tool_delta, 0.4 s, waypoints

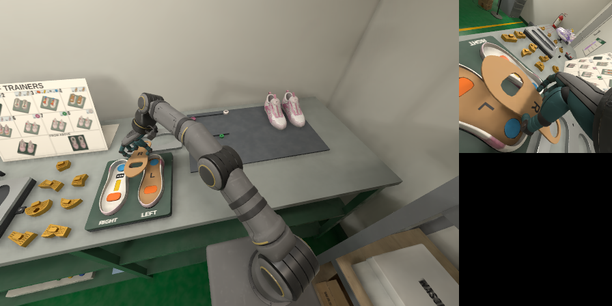R -340 481 418, 2 99 -10, -98 1 -18, 35, tips 12 6 96, 12 72 96, 5 37 54. Base. Head -12 48. Camera 1391, 0 74 67, 100 0 0

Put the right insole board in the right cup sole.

R571583508500503498485t501509499i501491499m500500500
